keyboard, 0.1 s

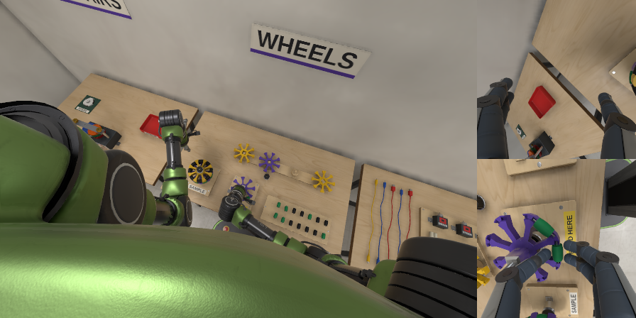R 1 941 203, 4 99 10, -38 11 -92, 19, tips 0 -17 146, 12 19 146, -12 19 147. L -263 817 489, -8 83 55, 12 56 -82, 126, tips 0 75 145, 12 -74 147, -12 -74 147. Base. Camera 1033, 0 91 40, 100 0 0

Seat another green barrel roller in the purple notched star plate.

R> d1 r2 middle 0 -1 0
